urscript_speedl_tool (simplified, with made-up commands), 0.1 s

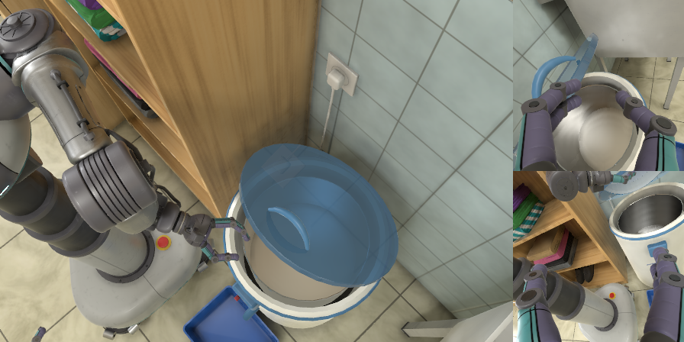R -335 748 -11, 52 35 78, 67 40 -62, 83, tips 0 -50 96, 8 49 97, -8 49 97. L -76 796 163, 87 40 -29, -45 39 -80, 28, tips 0 20 96, 8 -20 97, -8 -19 97. Camera 1643, -5 93 35, 100 6 0

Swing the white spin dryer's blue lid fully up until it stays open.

right: speedl(in_tool([0.000, 0.000, 0.000, 0.00, 0.00, 0.00]), a=5)
right: rq_move(0)
right: set_thumb([0.000, 0.000, 0.000])
right: set_index([0.000, 0.000, 0.000])
right: set_middle([0.000, 0.000, 0.000])
left: speedl(in_tool([-0.141, 0.035, 0.101, 0.65, 0.26, 0.02]), a=5)
left: rq_move(170)
left: set_thumb([0.000, 0.000, 0.000])
left: set_index([0.000, 0.000, 0.000])
left: set_middle([0.000, 0.000, 0.000])
